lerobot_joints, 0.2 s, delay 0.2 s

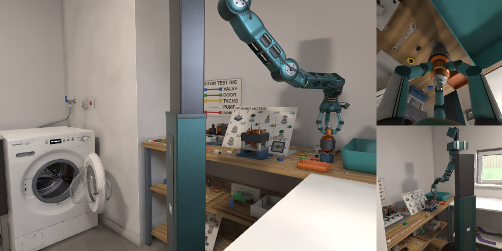R joints 1 38 51 35 -67 117, 621 50 156, 0 0 -100, -59 -81 -1, 33, tips 0 -23 152, 22 13 153, -23 13 153. Torso joints 841. Base. Camera -331 -888 296, 25 96 -10, 97 -25 0
{"j1.pos": 0.8, "j2.pos": 37.9, "j3.pos": 50.6, "j4.pos": 35.0, "j5.pos": -66.8, "j6.pos": 117.4, "grip.pos": 23, "thumb_x.pos": 0.0, "thumb_y.pos": -23.5, "thumb_z.pos": 151.8, "index_x.pos": 21.9, "index_y.pos": 12.7, "index_z.pos": 152.5, "middle_x.pos": -22.5, "middle_y.pos": 13.0, "middle_z.pos": 152.5, "t1.pos": 841.4, "forward.pos": 0.0, "left.pos": 0.0, "turn_left.pos": 0.0}

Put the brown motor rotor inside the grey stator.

{"j1.pos": 0.9, "j2.pos": 37.2, "j3.pos": 55.0, "j4.pos": 34.2, "j5.pos": -69.8, "j6.pos": 119.6, "grip.pos": 12, "thumb_x.pos": 0.0, "thumb_y.pos": 0.9, "thumb_z.pos": 138.2, "index_x.pos": -11.9, "index_y.pos": -6.2, "index_z.pos": 130.7, "middle_x.pos": 11.5, "middle_y.pos": -6.0, "middle_z.pos": 130.5, "t1.pos": 841.6, "forward.pos": 0.0, "left.pos": 0.0, "turn_left.pos": 0.0}
